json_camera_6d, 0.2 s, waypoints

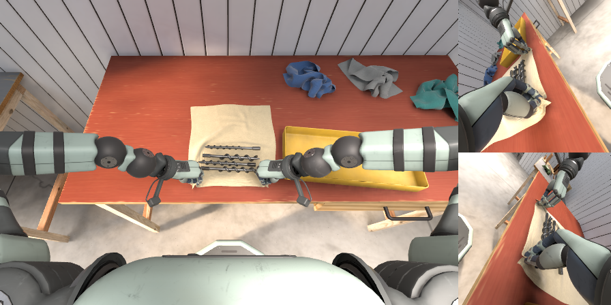R 109 90 678, 0 47 88, -95 -28 15, 0, tips 11 33 105, 18 40 105, 3 41 106, -10 38 102. L -111 91 680, 0 46 89, -95 27 -14, 0, tips 13 -44 99, 19 -51 106, 4 -45 104, -10 -43 102. Base. Head 0 62. Camera 1514, 0 -47 -88
{"right": {"position": [0.109, 0.090, 0.678], "rotation": [-0.316, 0.837, -0.446, -0.949, -0.280, 0.146], "gripper": 0.000, "thumb": [0.011, 0.033, 0.105], "index": [0.018, 0.040, 0.105], "middle": [0.003, 0.041, 0.106], "ring": [-0.010, 0.038, 0.102]}, "left": {"position": [-0.111, 0.091, 0.680], "rotation": [0.301, 0.845, -0.442, -0.954, 0.268, -0.137], "gripper": 0.000, "thumb": [0.013, -0.044, 0.099], "index": [0.019, -0.051, 0.106], "middle": [0.004, -0.045, 0.104], "ring": [-0.010, -0.043, 0.102]}, "base": [0.000, 0.000, 0.000], "head": [0.001, 1.082]}

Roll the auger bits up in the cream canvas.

{"right": {"position": [0.109, 0.084, 0.670], "rotation": [-0.307, 0.844, -0.441, -0.952, -0.273, 0.141], "gripper": 0.000, "thumb": [0.019, 0.075, 0.078], "index": [0.015, 0.017, 0.091], "middle": [0.005, 0.027, 0.098], "ring": [-0.010, 0.038, 0.102]}, "left": {"position": [-0.111, 0.085, 0.671], "rotation": [0.301, 0.845, -0.442, -0.953, 0.269, -0.137], "gripper": 0.000, "thumb": [0.018, -0.066, 0.084], "index": [0.017, -0.027, 0.094], "middle": [0.004, -0.036, 0.099], "ring": [-0.010, -0.043, 0.102]}, "base": [0.000, 0.000, 0.000], "head": [0.004, 1.080]}
